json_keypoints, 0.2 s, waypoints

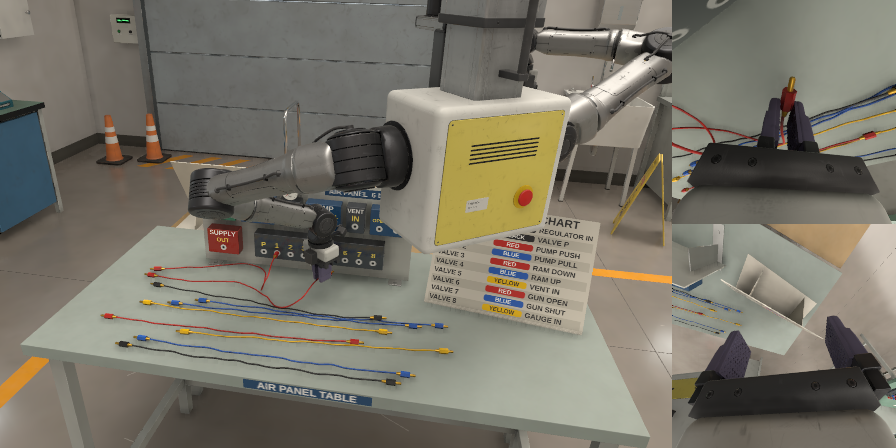R 326 -402 526, 0 0 -100, 0 -100 0, 94. L 381 146 78, 2 -7 -100, -95 -32 0, 13. Base. Camera -764 652 828, 82 -39 -43, -42 -91 3
{"right": {"points": [326.3, -402.1, 645.6, 326.4, -345.1, 525.6, 326.2, -459.1, 525.6]}, "left": {"points": [378.4, 153.8, 197.7, 365.0, 140.6, 78.0, 396.4, 151.2, 78.0]}, "base": [0.0, 0.0, 0.000]}

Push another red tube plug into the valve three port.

{"right": {"points": [326.3, -402.0, 645.5, 326.4, -345.1, 525.4, 326.2, -459.1, 525.5]}, "left": {"points": [393.7, 170.4, 201.7, 388.3, 158.7, 82.0, 406.4, 168.2, 82.0]}, "base": [0.0, -0.1, 0.000]}
